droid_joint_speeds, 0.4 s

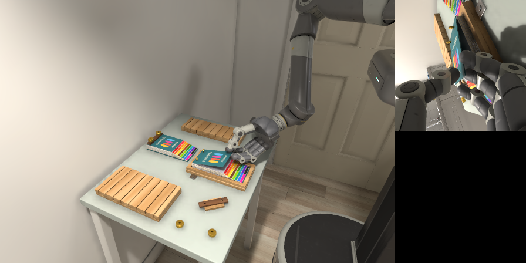R joints 42 85 27 126 111 63 -51, 526 156 69, 68 62 -39, -40 -14 -91, 5, tips 0 -13 175, 30 7 175, 0 15 179, -30 7 175. Torso joints 892. Base. Camera 369 869 599, 32 -79 -53, -93 -37 -1

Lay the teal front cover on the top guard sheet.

[0.02, 0.03, -0.04, 0.09, -0.03, 0.09, -0.12, 0.96, 0.000, 0.000, 0.000, 0.000, 0.003, 0.003, 0.000, 0.000, 0.000, 0.000, 0.003, 0.001, 0.000, 0.000, 0.000, 0.000]
